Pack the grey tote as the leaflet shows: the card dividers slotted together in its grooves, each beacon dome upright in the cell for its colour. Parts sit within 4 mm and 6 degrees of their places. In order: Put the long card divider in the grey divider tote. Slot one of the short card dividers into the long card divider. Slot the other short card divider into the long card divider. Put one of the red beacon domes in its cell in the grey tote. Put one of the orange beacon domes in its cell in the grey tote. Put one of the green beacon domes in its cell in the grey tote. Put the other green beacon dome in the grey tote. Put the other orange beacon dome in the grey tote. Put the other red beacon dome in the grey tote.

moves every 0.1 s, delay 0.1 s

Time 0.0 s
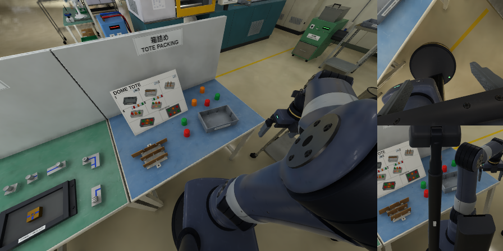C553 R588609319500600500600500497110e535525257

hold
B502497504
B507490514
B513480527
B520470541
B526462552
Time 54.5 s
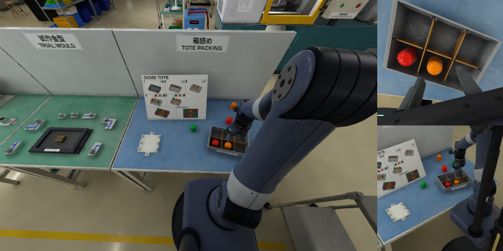C553 R564651343500600500592500539060e547529289

R530488540500502500500
R532495542500502500500
R532498542500502500500
R532501542500502500500
R532503542500502500500
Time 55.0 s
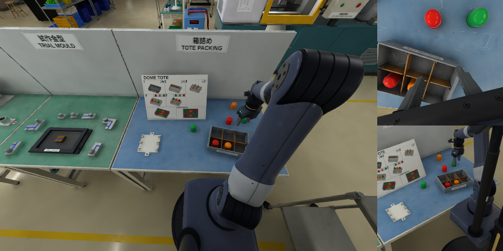C553 R581646365500600499593501536060e554535301

R532507542500502500500
R531510541501502499500
R528515537
R525520533501501500500
R518523522
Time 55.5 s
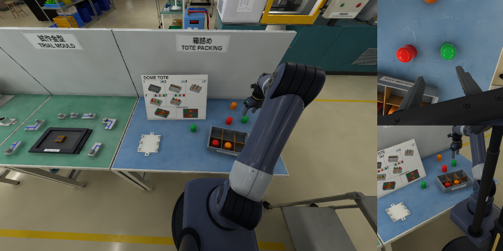C553 R597652387500600499594501533060e565549318

R509521511500501499500
R503512504501501499500
hold
hold
R499499499500500500500
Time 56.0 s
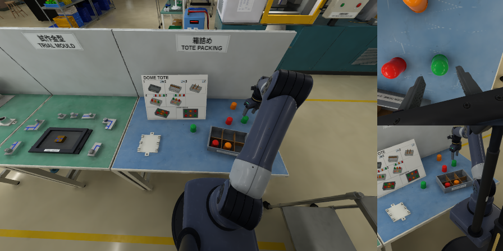C553 R601659391500600500595500531060e569558325

hold
R500501498
R500509497
R499517496
R499522496
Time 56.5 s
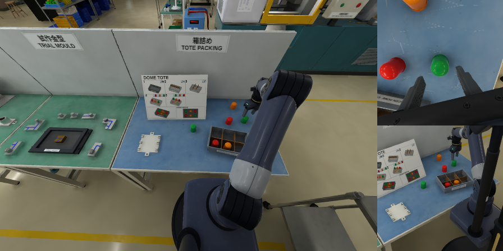C553 R601662391500600500595500531060e569558325

R499522498500500500492
R500519499
R500513499
R500506499
hold
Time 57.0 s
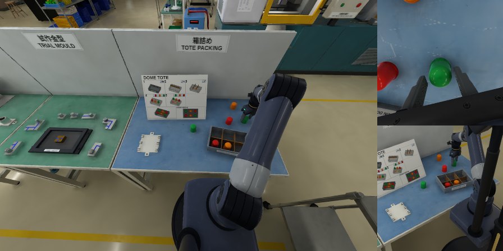C553 R601672390500600499595501531052e571563328

hold
R500499499500500500460
R500499499500500500460
R500499499500500500460
R500499499501500500460
R500499499501500500490
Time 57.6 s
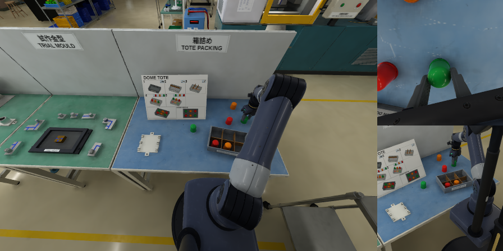C553 R601672390500600499595501531039e571563329

R500499499500500500490
R500499500500500500490
hold
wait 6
R499499498
hold
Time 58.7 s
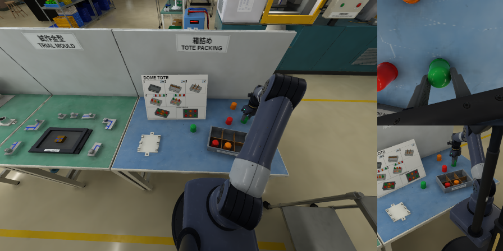C553 R601672390500600500595500531038e571563328

hold
hold
R499486499
R498472496
R495462485500499500500
R490461473500498500500
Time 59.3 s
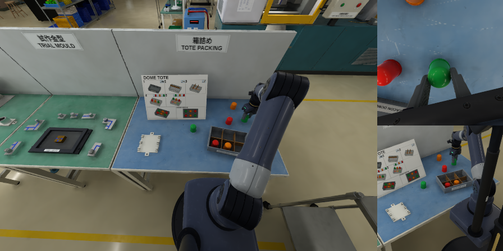C554 R600666390500600500595500531038e569559326

R485470461500498500500
R481480453499498500500
R480489449499497500500
R479493447
R479496446500498500500
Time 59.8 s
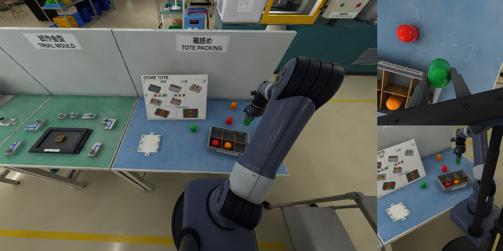C553 R592652369500600500594500535038e562541309

R479498446500497500500
R480500448
R481502451499498501500
R484503459
R488504470499499500500
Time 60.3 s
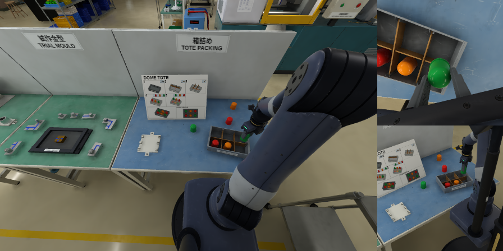C553 R581652341500600500592500539038e554530290

R494503484
hold
hold
R500499500
R500501499
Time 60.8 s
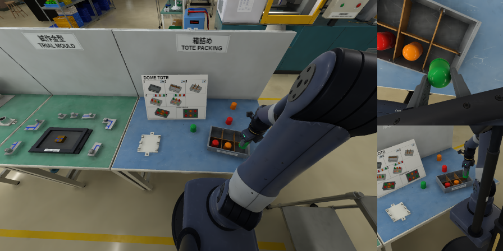C553 R577653333500600499592500540038e552529286

R501509499
R502519499
R502527500501500500500
R501529500
R501526500
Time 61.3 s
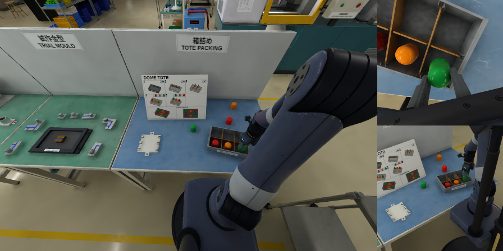C553 R578662333500600500592500540038e555531291

R501519499
R500513499
R500508499
R500504500
hold
